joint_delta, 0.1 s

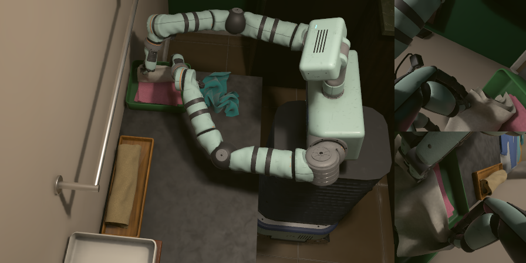R joints 91 39 -49 50 114 -89 -57, 714 -156 109, 48 -17 -86, -13 96 -26, 0, tips 13 27 104, 17 39 105, 4 39 106. L joints 87 15 -49 68 84 -54 -10, 606 -176 110, 35 -27 -90, -12 93 -33, 0, tips 13 -34 104, 18 -47 104, 4 -45 105. Torso joints 183. Base. Camera 444 799 1471, 3 -46 -89, -100 -9 2

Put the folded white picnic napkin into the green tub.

R489486496504480527512501t501516494i500489495m500493496 L475520502519522494468500t501487495i499508497m500505497 B500500500
